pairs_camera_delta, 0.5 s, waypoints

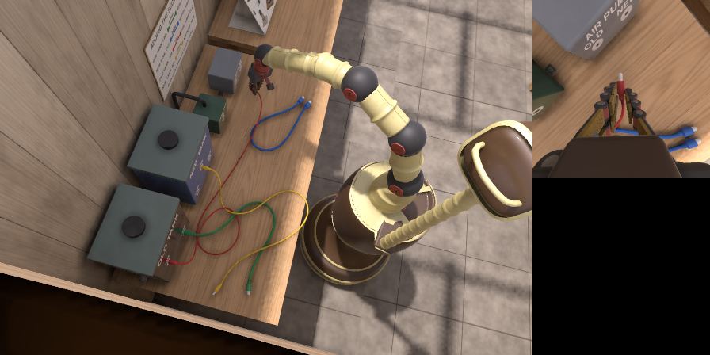R -48 -401 1618, -16 20 97, 83 -50 24, 13. Base. Camera 1454, 5 -36 -93

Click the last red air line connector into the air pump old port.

position x=+14 y=-23 z=+10 rotation rx=+2.4 ry=-11.8 rz=-28.8 grip=-13 | base forward=+0 left=+0 turn_left=+0.0
